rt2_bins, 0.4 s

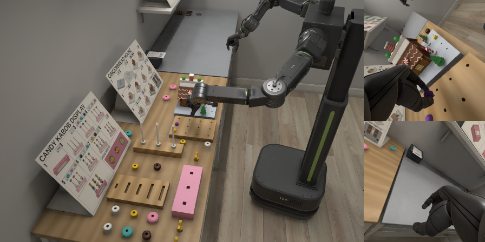R 500 -116 163, 0 0 -100, 97 -26 0, 20, tips 13 17 105, 13 62 106, 5 36 62, -8 34 56, -18 33 50. L 517 474 88, 24 11 -96, -38 93 1, 5, tips 13 -26 105, 13 -51 106, 5 -37 56, -9 -35 50, -18 -34 45. Base. Camera 79 1582 969, 32 -72 -62, -92 -40 -1

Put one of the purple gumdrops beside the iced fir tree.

0 128 128 128 128 128 128 190 128 128 128 128 128 128 128 128 128 128 128 128 128 128 128 95 54 134 127 127 67 255 128 124 127 128 132 127 128 127 126 128 127 127 128 127 126 128 128 128
